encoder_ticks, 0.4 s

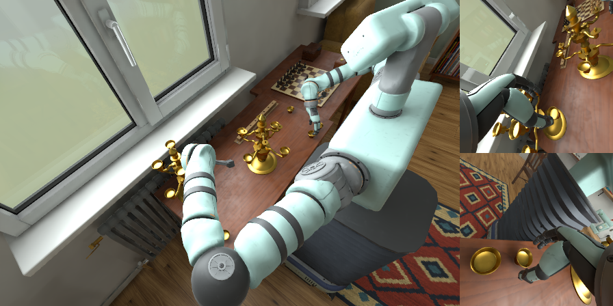R joints 30 73 -52 112 -102 87 52, 290 -277 60, 0 0 -100, -71 70 0, 58, tips 13 4 105, 20 75 105, 5 74 105. L joints 51 106 -46 130 111 -46 15, 419 290 298, 3 -3 -100, -77 64 -4, 53, tips 13 -6 104, 20 -72 105, 6 -72 105. Torso joints 259. Base. Camera 37 536 909, 46 -41 -79, -76 -64 -11
2391,2880,1451,3321,884,3041,2636,58,13,4,105,20,75,105,5,74,105,2630,3251,1530,3522,3313,1529,2215,53,13,-6,104,20,-72,105,6,-72,105,259,0,0,2048

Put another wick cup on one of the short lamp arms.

2381,2873,1447,3328,876,3028,2647,58,12,4,104,20,75,105,5,75,105,2638,3424,1549,3493,3330,1484,2467,53,13,-6,104,20,-72,105,6,-71,105,259,0,0,2048
